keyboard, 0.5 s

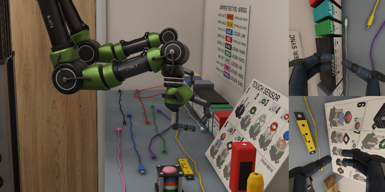R 173 386 1207, 60 79 -14, 80 -59 13, 21, tips 0 -20 129, 12 18 131, -12 19 130. L 184 385 1718, 61 79 -7, -79 61 6, 20, tips 0 19 130, 12 -18 131, -12 -18 130. Base. Camera 527, 0 23 97, 100 -1 0

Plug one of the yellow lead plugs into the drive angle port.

R> s1 L> s1 B -6 -92 -2.8
